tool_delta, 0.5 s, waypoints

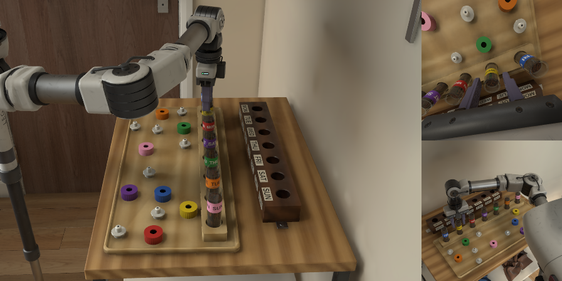R 3 594 1160, 0 100 0, 11 0 99, 44. Base. Camera 696, 1 53 85, 100 -2 0

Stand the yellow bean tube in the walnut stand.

R500500503500500500479 B500500500
